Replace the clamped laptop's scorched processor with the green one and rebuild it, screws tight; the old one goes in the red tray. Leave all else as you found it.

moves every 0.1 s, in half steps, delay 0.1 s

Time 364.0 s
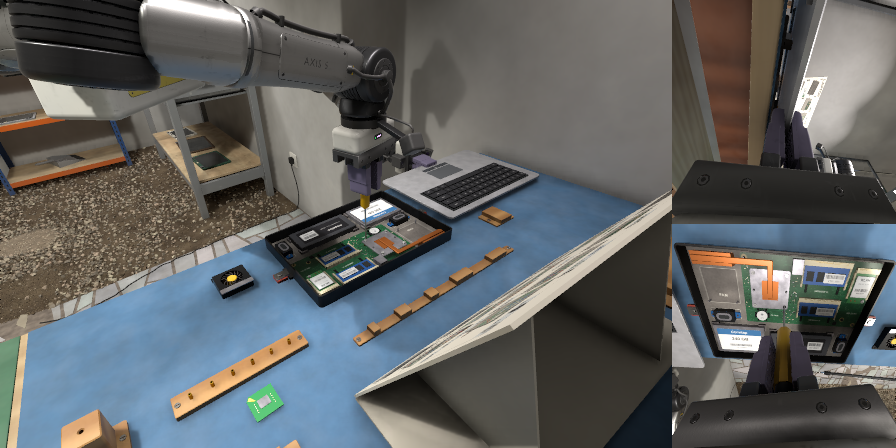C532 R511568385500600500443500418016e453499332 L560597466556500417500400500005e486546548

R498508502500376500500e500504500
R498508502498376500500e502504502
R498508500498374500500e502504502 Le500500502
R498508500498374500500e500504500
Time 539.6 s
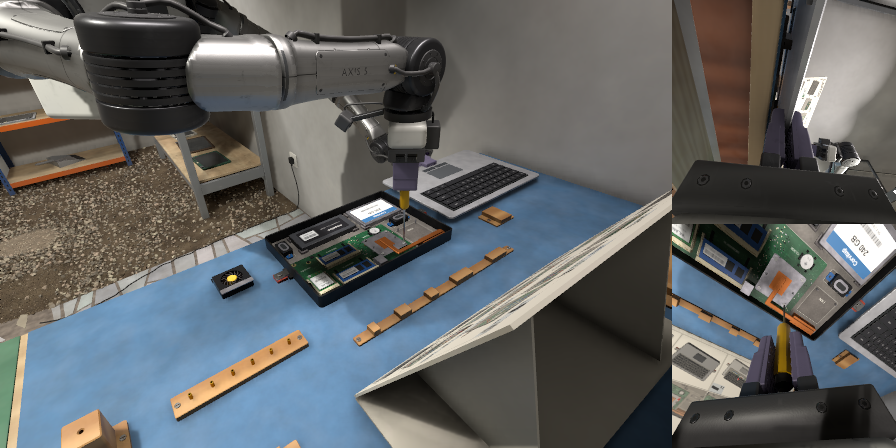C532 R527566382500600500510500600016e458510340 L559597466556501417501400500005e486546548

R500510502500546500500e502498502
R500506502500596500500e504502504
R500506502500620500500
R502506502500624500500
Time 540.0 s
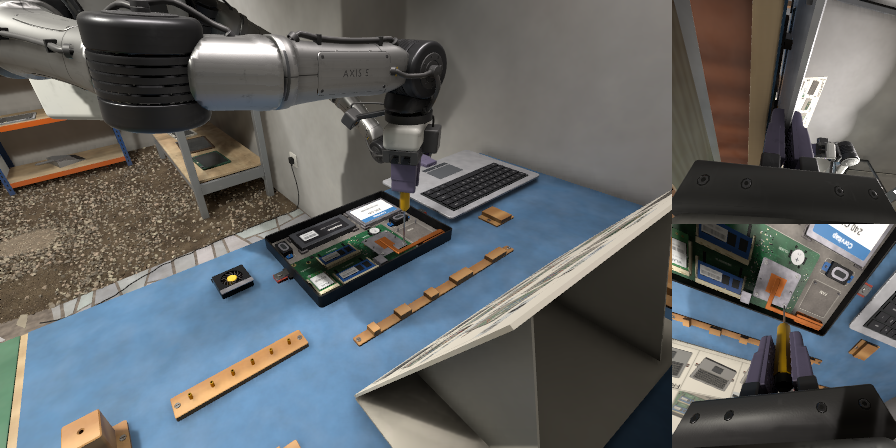C532 R527567382500600500548500588016e458510340 L559597466556501417501400500005e486546548

R502506500500624500500
R502506500500624500500e498504500
R502506500500626498500
R502506500498626500500
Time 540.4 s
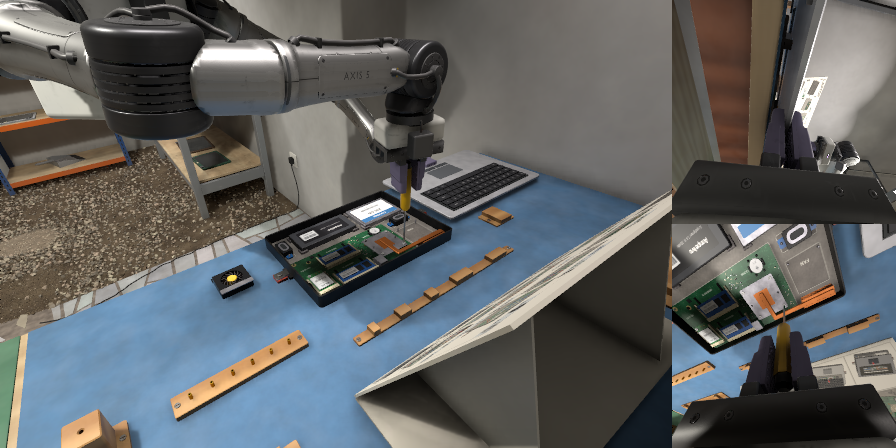C532 R528567382500600500598500519016e458511340 L559597466556501417501400500005e486546548

R502506500498626500500e500504502
R500506498500626500500
R500506498500626500500
R500506498500626500500e502506502
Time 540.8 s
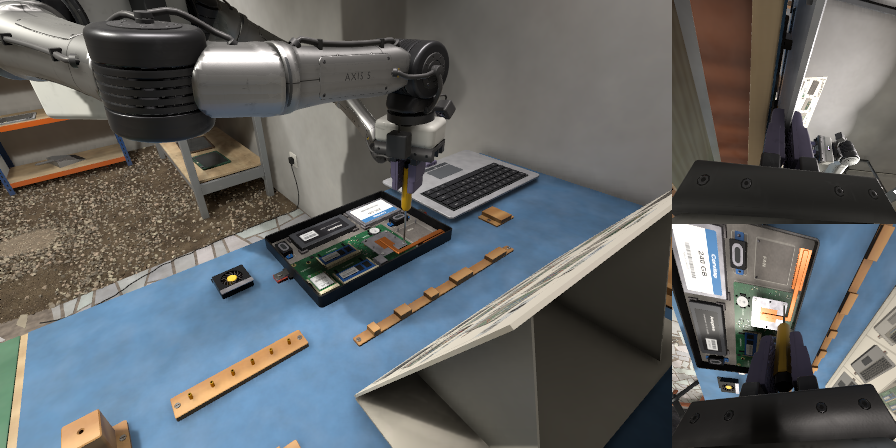C532 R528567382500600500576500435016e458512341 L559597466556501417501400500005e486546548

R500506498500624500500
R498506498500624500500
R498506498500626500500e500508500
R498506498500626500500
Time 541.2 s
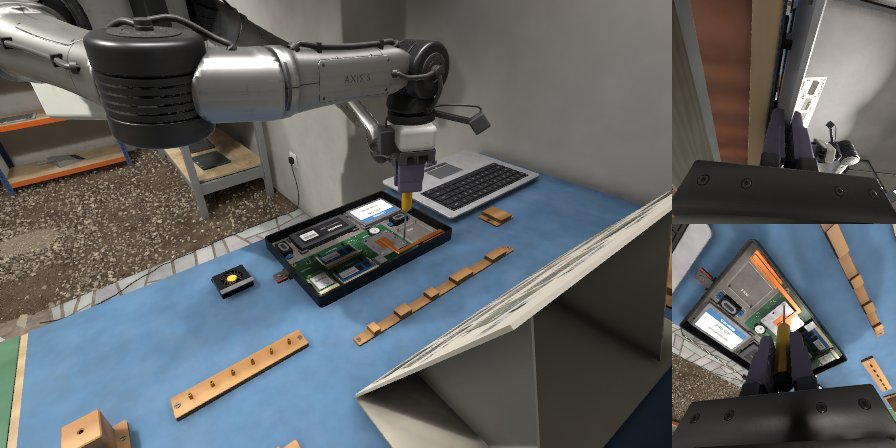C532 R528567382500600500497500400016e458513341 L559597466556501417501400500005e486546548

R498506498500626500500
R498506500500624500500e498508500
R498506500500624500500
R498506500500626500500
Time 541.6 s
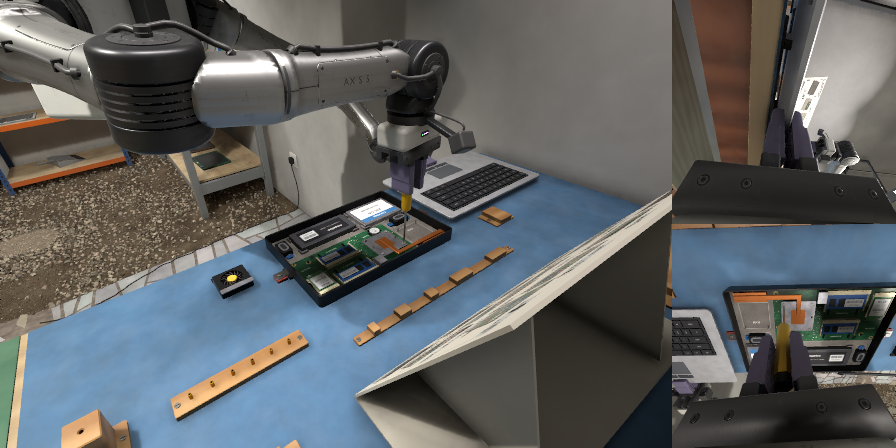C532 R528567382500600500420500440016e458515340 L559597466556501417501400499005e486546548

R498506500500626500500e496510498
R498506500500616500500
R498506500500576498500
hold
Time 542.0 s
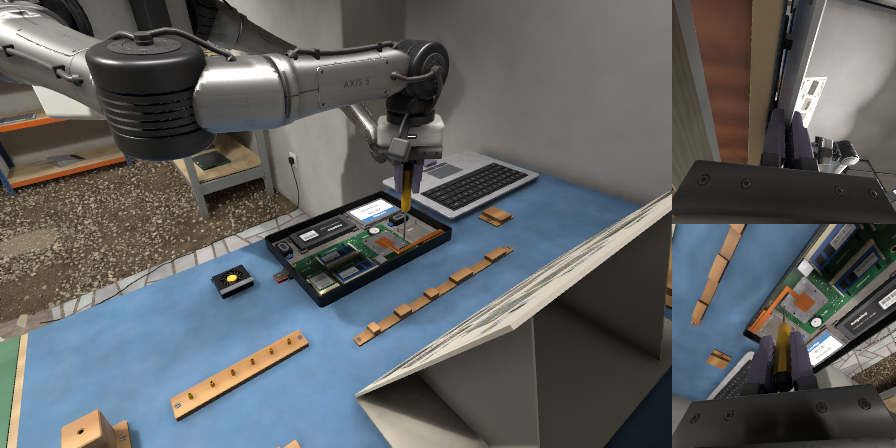C532 R528567382499600500402499519016e458516341 L559597466556501417501400500005e486546548

hold
R500506500500502500500
hold
R500500500
R500494498500494500500
R500492498500452500500e502486498
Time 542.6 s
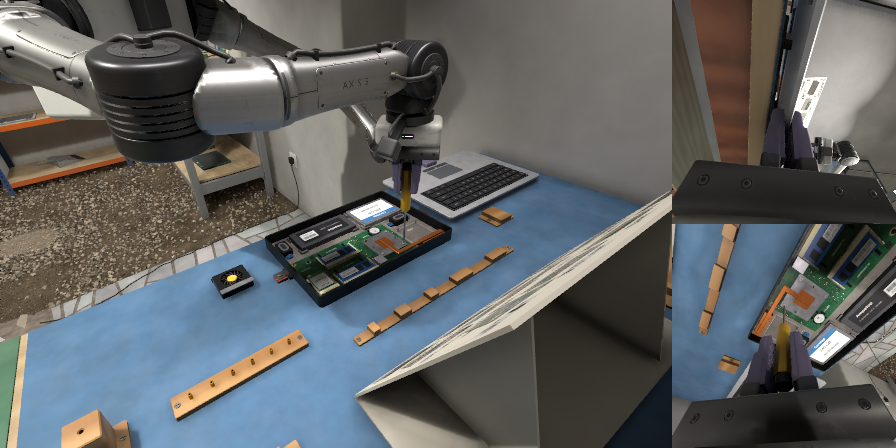C532 R528567382500600499403500525016e457517340 L559597466556501417501400500005e486546548

R502496500500406500500e500488498
R502498502500382500500
R502500502500378500500
R502500500500378500500e504490502
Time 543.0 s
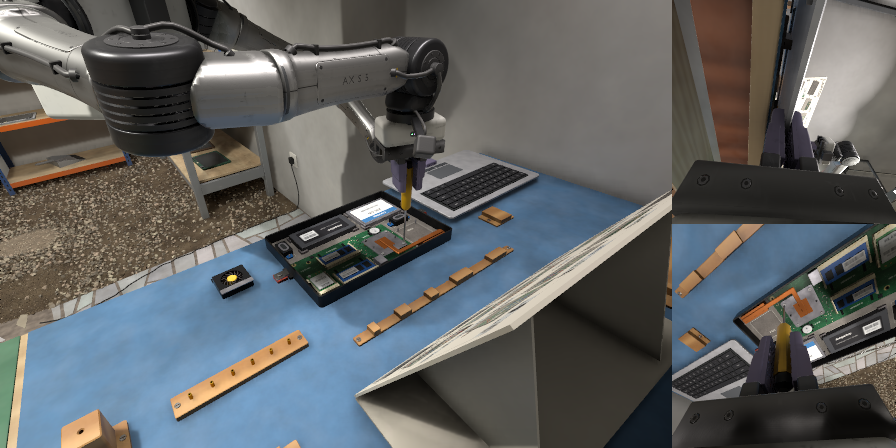C532 R528566381500600500405500469016e458515340 L559597466556501417501400500005e486546548

R502500500500378500500
R502498502500378500500
R502500504500376500500e502492502
R500500504500376500500
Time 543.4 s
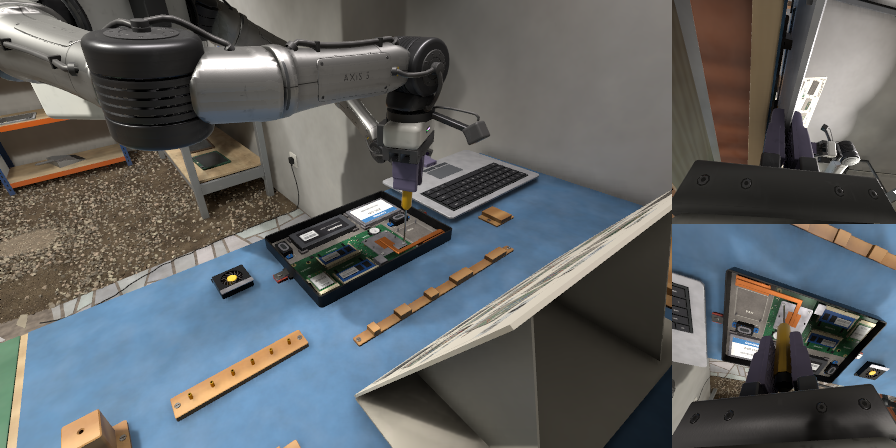C532 R528566382500600500464500407016e458514340 L559597466556501417501400500005e486546548

R500500502498378500500
R500500502498378500500
R500500502500378500500e502490500
R498498502500376500500
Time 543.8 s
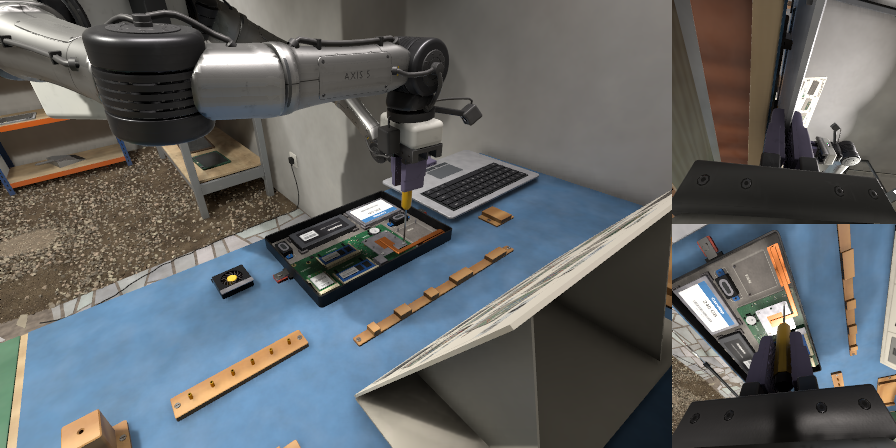C532 R528566382500600499550499414016e458513341 L559597466556501417501400500005e486546548

R498498500500376500500
R498500502500378500500
R498502500500378500500e502492500
R498500500500376500500
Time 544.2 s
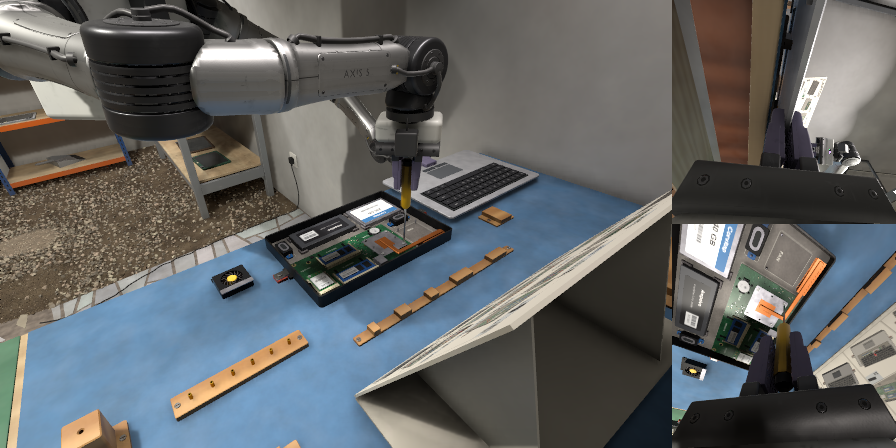C532 R528566382500600500599500485016e458512340 L559597466556501417501400500005e486546548

R498498498498378500500
R498500498500378500500
R498500498500378500500e500492498
R498500498500376500500
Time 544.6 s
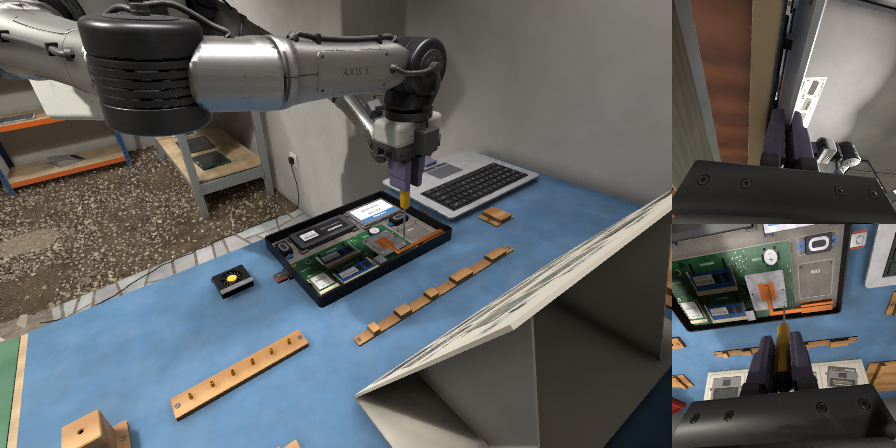C532 R527566382500600500573500568016e458511340 L559597466556501417501400500005e486546548

R500500498500384500500
R500510498500426500500
R500514500500480500500
R500512502500546500500
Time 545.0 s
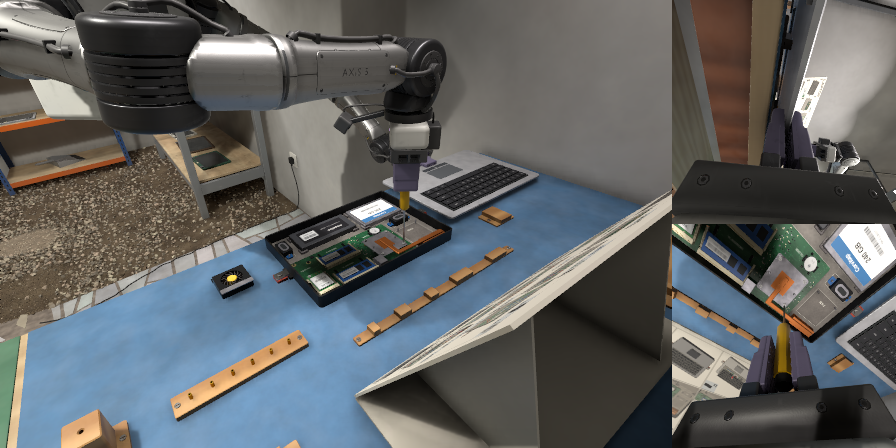C532 R527567382500600500507500600016e458510340 L559597466556501417501400500005e486546548

R500510502500596500500e498504500
R500510502500620498500e502504502
R500510502500624498500e502504502
R502510500500624500500
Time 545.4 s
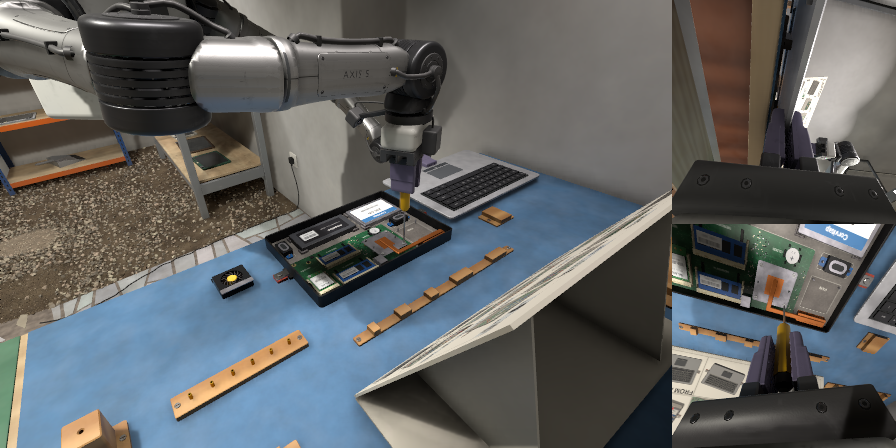C532 R527567382500600500566500575016e458511340 L559597466556501417501400500005e486546548

R502510500500624500500
R502510500500626500500
R500510500498626498500e502506502
R500510500498626498500e502504502
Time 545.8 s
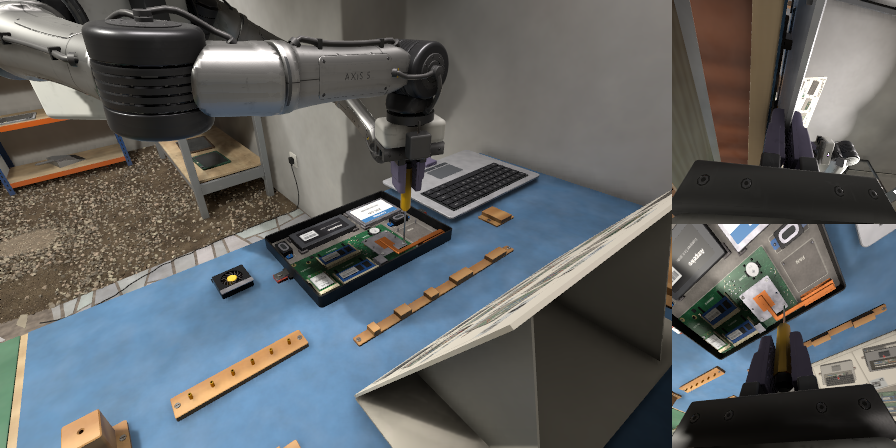C532 R528567382499600500600501508016e458512341 L559597466556501417501400500005e486546548

R500510498500626500500e498510500
R500510498500626500500e498510500
R500510498500626500500e498510500
R500510498500624500500e498512500
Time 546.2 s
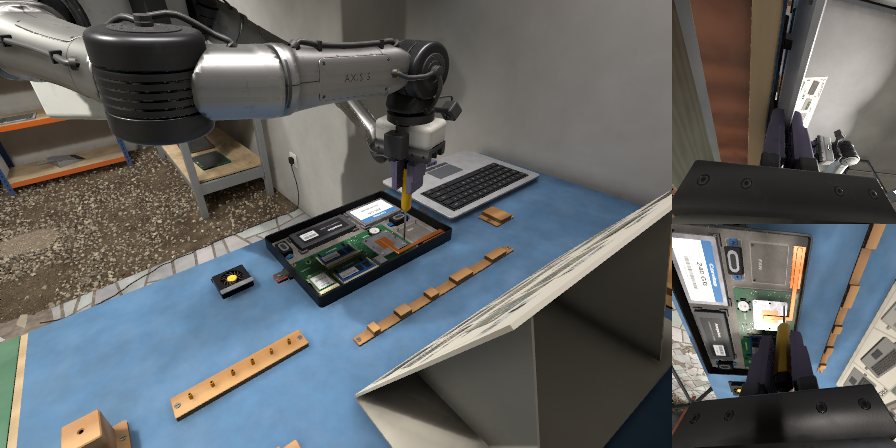C532 R528567382500600500568500427016e458513341 L560597466556501417501400500005e486546548

R498510498500626500500e496510498
R498510498500626500500e500508500
R498510498500626500500
R498510498500626500500
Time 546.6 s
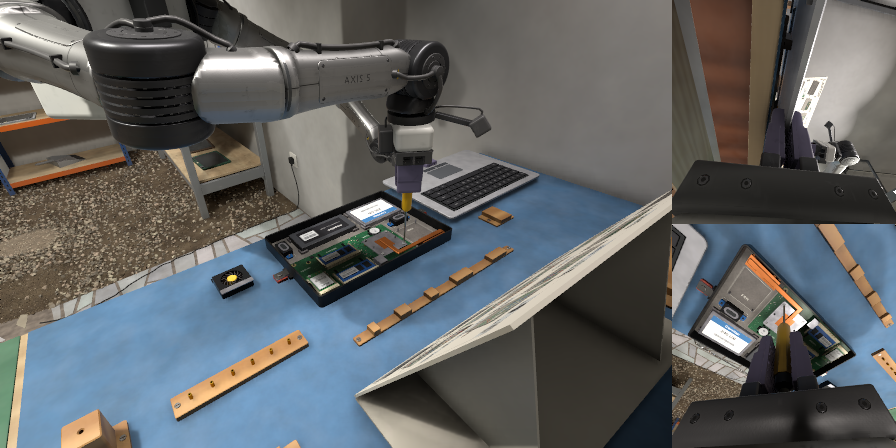C532 R528567382500600500485500401016e458514341 L560597466556501417501400500005e486546548

R496510500500626500500
R496510500500626500500e498512500
R496510500500626500500e500504500
R498510500500626500500
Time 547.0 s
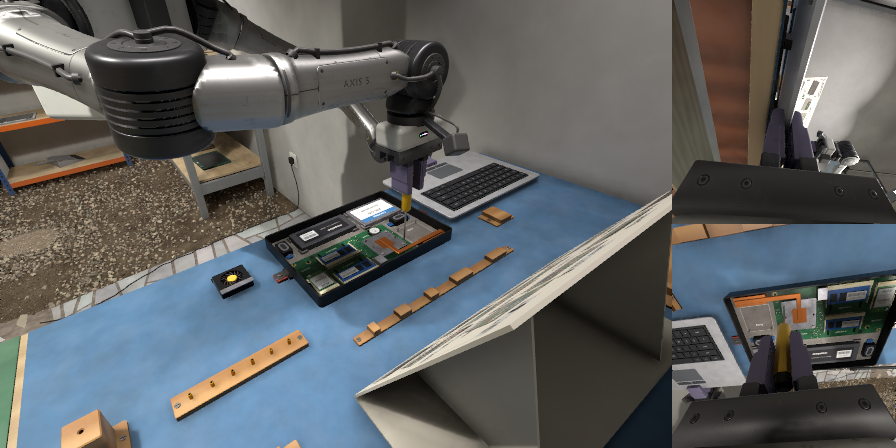C532 R528567382500600500414500449016e458516340 L560597466556501417501400500005e486546548

R498510500500618500500
R498510500500578500500
hold
hold
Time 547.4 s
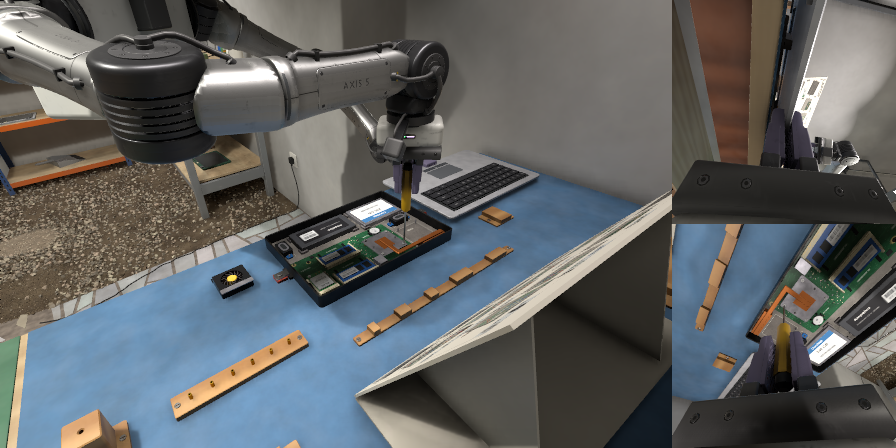C532 R528567381500600500402500522016e457517341 L560597466556501417501400500005e486546548

hold
R498502500
R498494500500494498500
R500492500500454500500
R502494498500408500500e504484500
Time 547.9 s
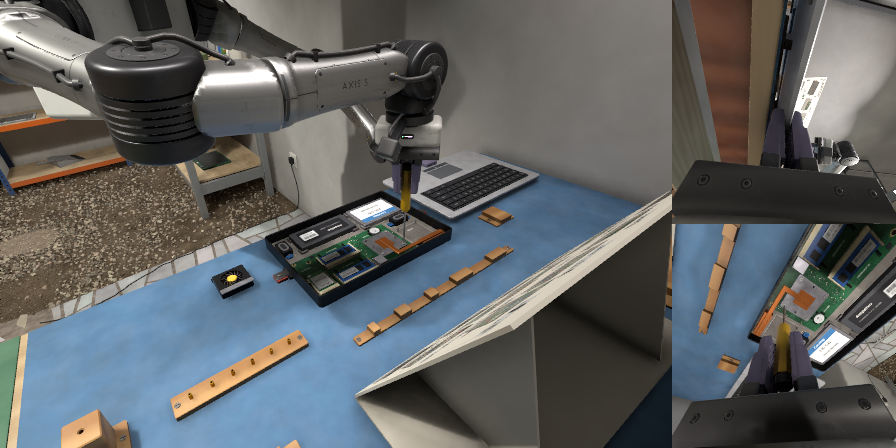C532 R528567381500600500403500523016e457517340 L559597466556501417501400500005e486546548

R504498500500382500500
R504500500500378500500
R502500502500378500500
R502500502500378500500e502494502
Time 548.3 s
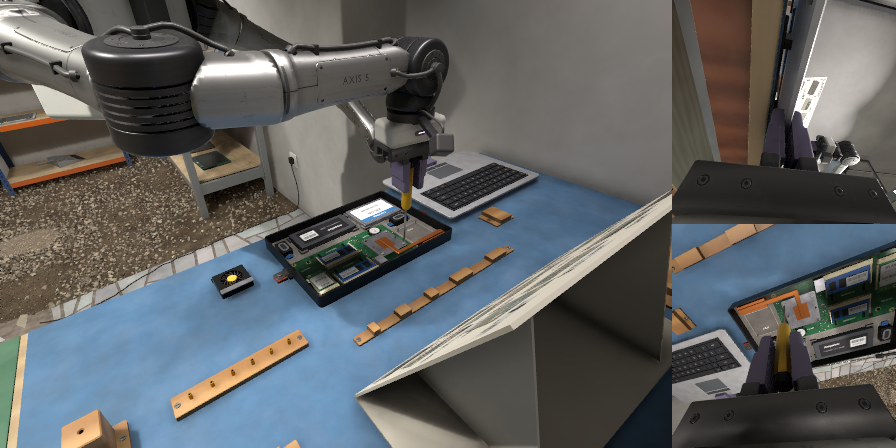C532 R528566381500600500414500449016e458515340 L559597466556501417501400500005e486546548

R502500502500376500500
R502500502498376500500
R500500504498378500500e500490500
R498500504500378500500
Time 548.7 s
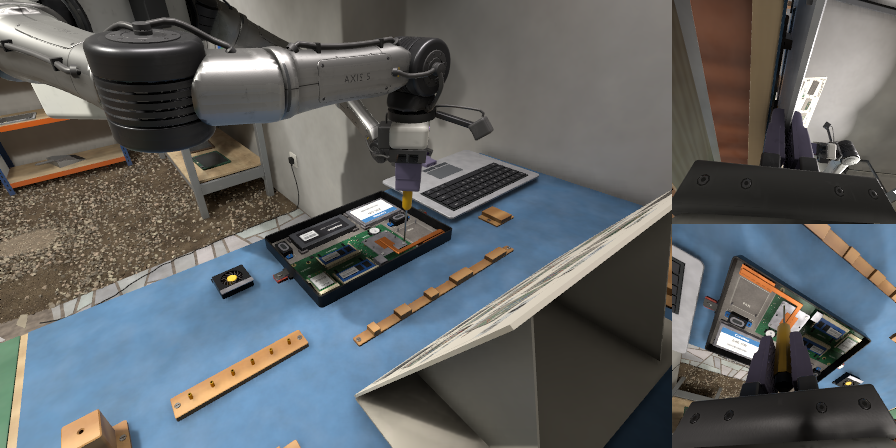C532 R529566382500600500486500401016e458514341 L559597466556501417501400500005e486546548

R498500502500376500500
R498500502500376500500e500492498
R500498502500378500500
R500498500500378500500
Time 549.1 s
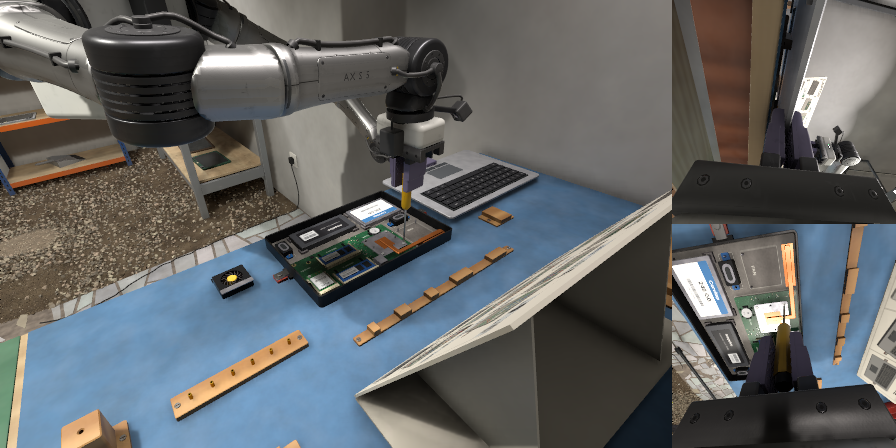C532 R528566382500600500569500427016e458513341 L559597466556501417501400500005e486546548

R498500500500376500500
R496502500498376500500e500492498
R498500500498378500500
R498498500500378500500
